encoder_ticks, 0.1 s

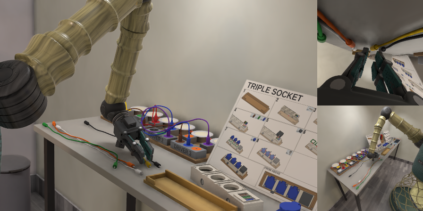R joints 125 15 14 113 -61 -89 10, 541 -370 881, -53 -74 -43, 75 -64 17, 20. Torso joints 601. Camera -924 -935 1422, 91 33 -24, 35 -94 4
3471,2223,2212,3330,1357,1032,2158,20,601

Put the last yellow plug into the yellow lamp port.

3464,2220,2210,3327,1357,1037,2164,20,601
